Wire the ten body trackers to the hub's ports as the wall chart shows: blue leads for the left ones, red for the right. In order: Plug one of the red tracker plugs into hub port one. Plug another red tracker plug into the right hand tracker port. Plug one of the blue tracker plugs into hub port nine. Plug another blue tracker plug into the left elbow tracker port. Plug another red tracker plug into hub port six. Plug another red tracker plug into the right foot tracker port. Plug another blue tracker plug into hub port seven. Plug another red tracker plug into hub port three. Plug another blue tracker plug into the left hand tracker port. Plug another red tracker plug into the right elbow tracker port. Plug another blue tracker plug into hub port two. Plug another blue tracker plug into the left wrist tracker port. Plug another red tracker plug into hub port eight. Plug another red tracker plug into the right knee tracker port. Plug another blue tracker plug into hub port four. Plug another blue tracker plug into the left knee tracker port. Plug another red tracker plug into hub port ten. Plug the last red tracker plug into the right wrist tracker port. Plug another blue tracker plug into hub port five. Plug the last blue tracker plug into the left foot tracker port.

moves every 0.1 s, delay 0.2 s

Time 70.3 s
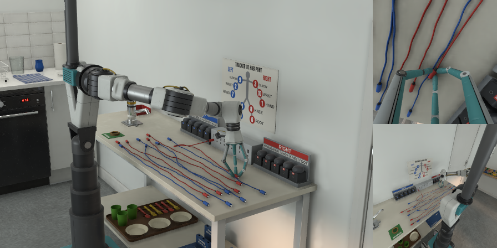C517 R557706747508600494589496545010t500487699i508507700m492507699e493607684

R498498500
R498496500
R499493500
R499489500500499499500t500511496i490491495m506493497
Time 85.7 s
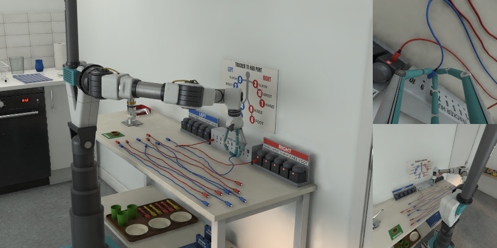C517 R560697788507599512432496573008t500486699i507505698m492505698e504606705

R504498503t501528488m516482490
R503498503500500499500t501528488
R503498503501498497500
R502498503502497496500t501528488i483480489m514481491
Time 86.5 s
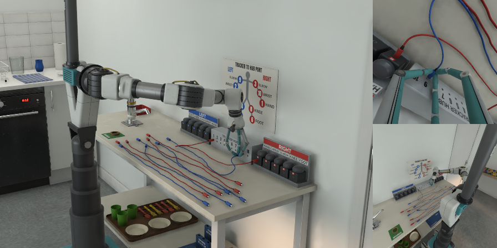C517 R563697790512598515430497571006t500487698i507505697m495505697e504607704

R505496507504495495500
R506496508504496495500t501534485i472472481
R506496507t501534485m521476485
hold
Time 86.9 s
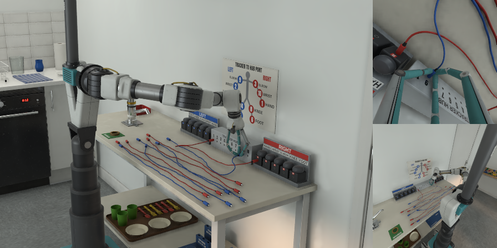C517 R564698791516597519427498568005t500487698i506504697m496504697e503608702

Rt501534485m519475486
R505496507501499499500
Rt500533486i465479479m533479479
hold
R504496507
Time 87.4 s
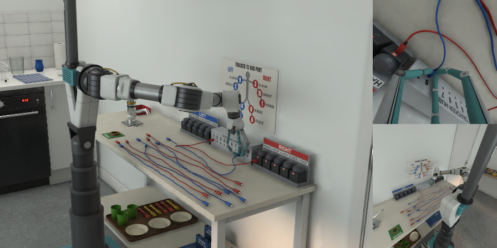C517 R564698791516597520426498567005t500487698i507505697m496504697e503608702

hold
R502496507
R499496504
R495496502t500523491i475483487m523484487
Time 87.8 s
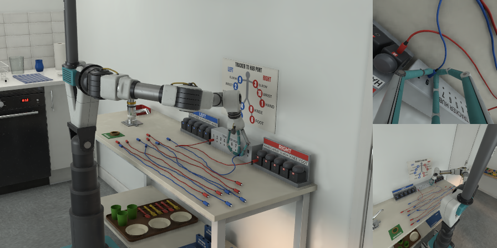C517 R565697791516597520426498567006t500488698i506507697m497506697e503608702

R493497501t500507498i493495497m507495497e496497491
R492497500t500499500i501501500m500501500
R492497499i502501500m499501500
R493497499t500500499i503502500m499502500
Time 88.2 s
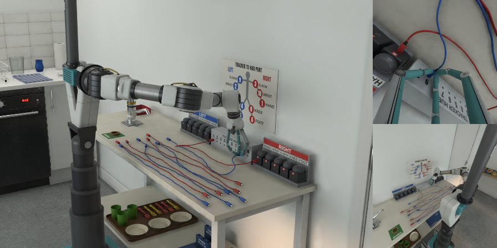C517 R564697791517596521426498567007t500486698i506506698m496505697e502607700

R494496499t500500499m498502500
R495492499i502501500
R493482497
R489472497500499500500t500497500i505502500m496502500
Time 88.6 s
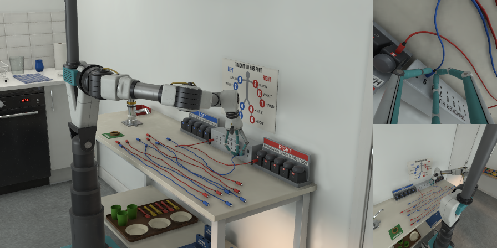C517 R562697790517596521426498567012t500484698i509508698m494507697e502607699

R482465501500496500500t500496501i506502501m491503501
R473465510499492501500i506502502m491502502
R462474526498486502500i504501501m493501501
R455483541497480502500t500499501i503500501m496500501e509492519
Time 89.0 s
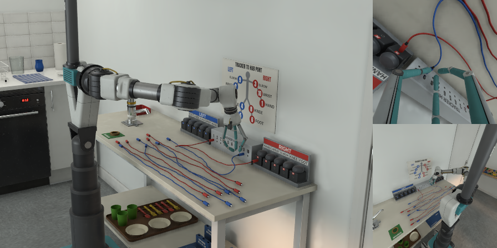C517 R559688790517596522424498565022t500481698i514510698m488510698e500604695

R448492553497475503500e513493529
R445496559497473503500e516494539
R443498560496472503500e516497543
R443498561496472502500e516498550
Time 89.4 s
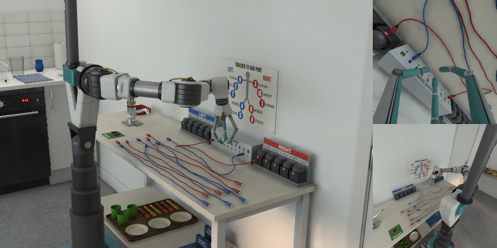C517 R544683803510597522412498547028t500479699i518510699m483510699e504601704

R443498561496471502500e514497552
R443498562496471502500e512497557
R442499562496471501500e510498562
R442499562496472501500e507500566
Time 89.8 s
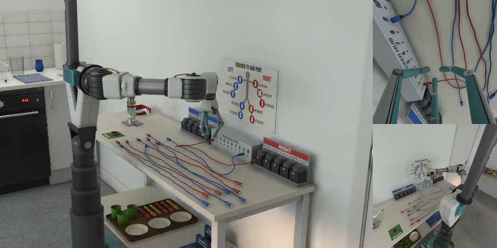C517 R526683822501598519402497517028t500479699i518510700m483510699e509600721

R442500562496472501500e503498568
R442498562496472500500
R442498562496472500500
R442500561496472500500
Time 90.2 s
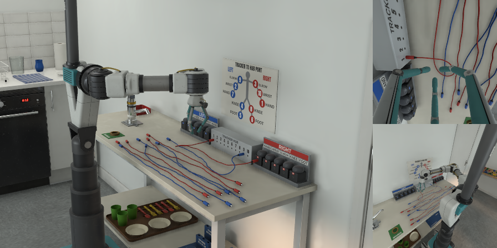C517 R507683841494599513401496486028t500479699i518510700m483510699e510599744

R446506557497475500500e486505569
R452513550498479499500e484507561
R461523540499486499500
R470529530
